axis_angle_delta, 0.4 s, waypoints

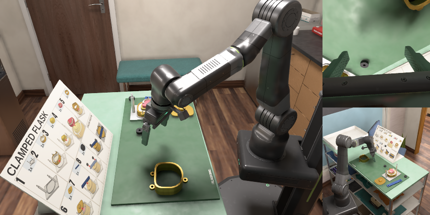R 511 227 102, 21 -9 -97, 37 93 -1, 110. Base. Camera 353 864 652, 17 -81 -56, -98 -19 -2

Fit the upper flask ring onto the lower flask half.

position: -3.9 10.3 0.4; rotation: 0.07 0.36 0.93 27.3
base: 0.0 0.0 0.0
